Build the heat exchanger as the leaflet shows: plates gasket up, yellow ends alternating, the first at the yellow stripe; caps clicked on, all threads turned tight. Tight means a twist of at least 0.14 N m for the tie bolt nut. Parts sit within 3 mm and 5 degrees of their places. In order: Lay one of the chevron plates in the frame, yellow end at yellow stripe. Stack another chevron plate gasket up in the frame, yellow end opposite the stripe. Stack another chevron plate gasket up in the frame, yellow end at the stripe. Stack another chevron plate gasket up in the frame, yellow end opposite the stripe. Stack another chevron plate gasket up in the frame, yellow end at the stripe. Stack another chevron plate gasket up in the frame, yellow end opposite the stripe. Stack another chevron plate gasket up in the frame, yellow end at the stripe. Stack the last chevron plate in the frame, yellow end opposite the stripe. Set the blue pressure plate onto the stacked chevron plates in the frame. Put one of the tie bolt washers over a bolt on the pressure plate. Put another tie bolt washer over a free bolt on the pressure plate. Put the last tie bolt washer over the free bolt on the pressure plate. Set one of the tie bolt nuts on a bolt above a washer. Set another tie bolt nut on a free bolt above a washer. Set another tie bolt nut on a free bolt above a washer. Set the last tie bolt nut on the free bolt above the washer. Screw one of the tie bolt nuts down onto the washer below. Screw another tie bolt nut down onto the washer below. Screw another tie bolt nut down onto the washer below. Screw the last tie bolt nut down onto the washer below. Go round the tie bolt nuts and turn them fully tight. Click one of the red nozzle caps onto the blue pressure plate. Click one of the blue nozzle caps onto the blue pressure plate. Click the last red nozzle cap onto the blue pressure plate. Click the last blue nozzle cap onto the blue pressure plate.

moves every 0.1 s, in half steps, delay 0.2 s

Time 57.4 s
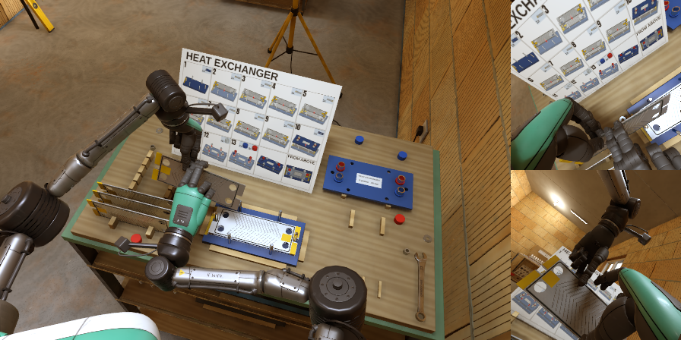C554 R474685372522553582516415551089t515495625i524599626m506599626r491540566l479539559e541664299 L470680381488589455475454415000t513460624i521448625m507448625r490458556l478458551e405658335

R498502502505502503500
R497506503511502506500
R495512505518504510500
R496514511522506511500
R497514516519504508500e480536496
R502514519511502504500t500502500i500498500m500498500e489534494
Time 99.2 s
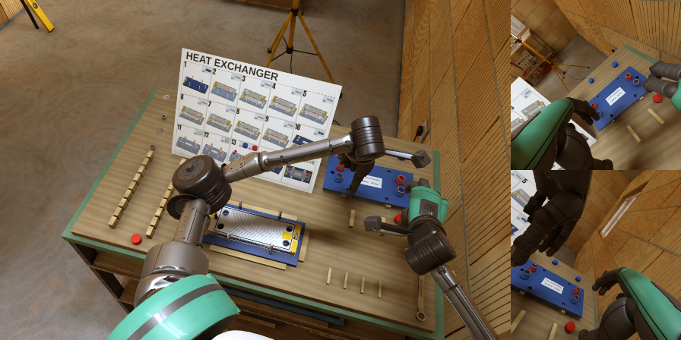C554 R593684360514590541535457583064t515507624i523586625m506586625r490540566l478539559e607659239 L565680372494599484465483408064t515493624i524414625m507414625r490460566l479461560e480663356

R500540500e484612509 L502538500500500502500e519568496
R502554502500500502500e478630510 L502552500e521584496
R502556502e473628511 L502556500e519586496
R502548500e475610511 L500548500e519578498
R498538500e477598513 L498538498e516566501
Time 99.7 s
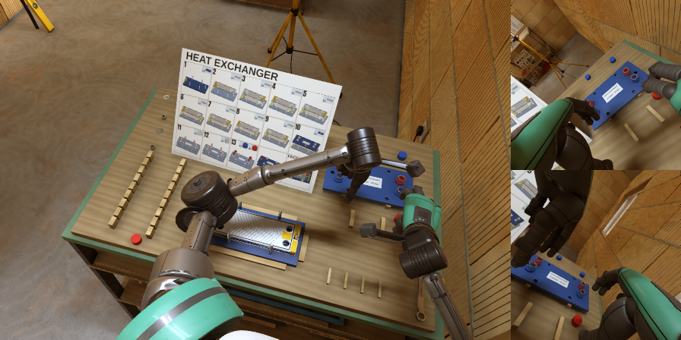C554 R593695360512591541535458584064t515507624i523586625m506586625r490540566l478539559e603685241 L565690372494599484465483408064t515493624i524414625m507414625r490460566l479461560e484679355

R496524499500500498500e475590519 L498526498e512548509
R498510498e472572518 L498510498e506526511
R498498498e477540511 L498498500
R498492500
hold
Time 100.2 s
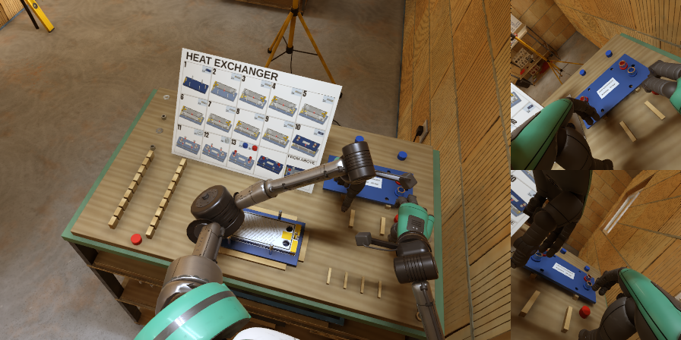C554 R593701360513591540535458584064t515507624i523586625m506586625r490540566l478539559e596706245 L565696372494599484465483408064t515493624i524414625m507414625r490460566l479461560e487690357

hold
R507506514 L503504515e495488503
R516508530500500498500 L507506534495498503500e496474509
R528510553 L509506561491494504500e506460511
R536514571e492460539 L513510585488490508500e521462509
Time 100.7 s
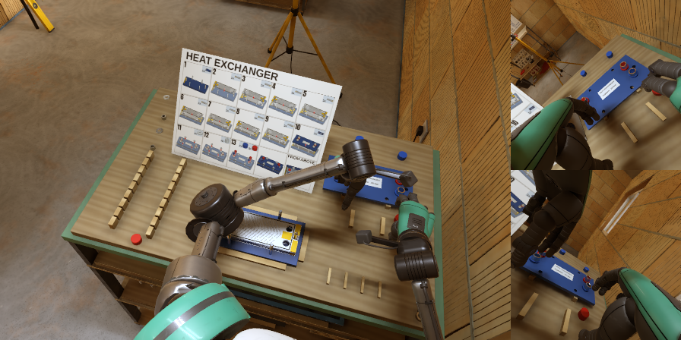C554 R594701363514590541534457584064t515507624i523586625m506586625r490540566l478539559e595704246 L566696375493598483465482408064t515493624i524414625m507414625r490460566l479461560e486687357

R538514582e499434545 L516510599488488508500e540464502
R536516579502502498500e499424545 L519514602486488507500e558466496
R531514566e489434541 L516514596488490508500
R522512550e483450533 L512518586490492508500
R511506527e488474520 L503526570492492507500
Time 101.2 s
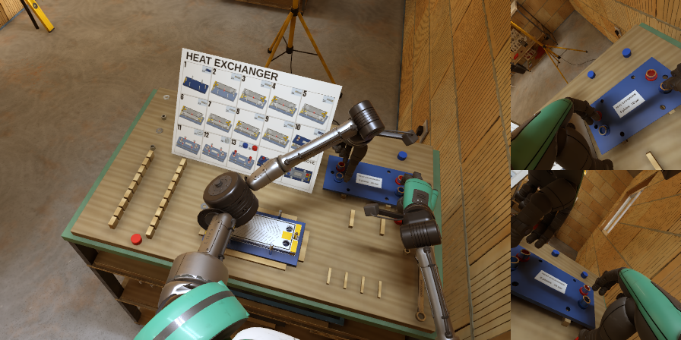C554 R604705382515590541535457583064t515507624i523586625m506586625r490540566l478539559e593689258 L570699399488595470476468408064t515493624i524414625m507414625r490460566l479461560e498677357

Re494492507 L499532555495494505500
L496532538497496503500
L497526526
L497518514500498500500
hold
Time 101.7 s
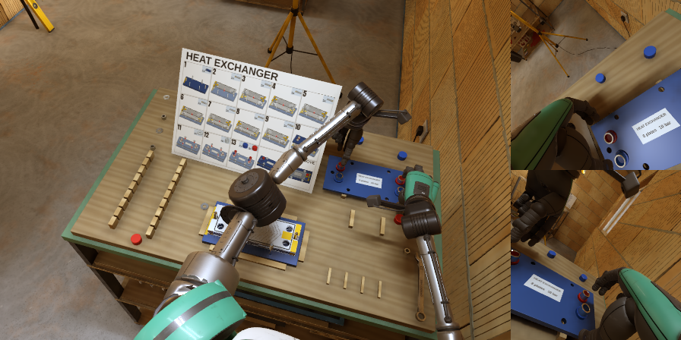C554 R605706385515590541535456583064t515507624i523586625m506586625r490540566l478539559e591686260 L570706412485592464482462409064t515493624i524414625m507414625r490460566l479461560e509671354

hold
R500500500
hold
L500500500
R498506500 L502506500
R498514500e505498497 L506512501
R500526500e507494495 L506524501502502500500
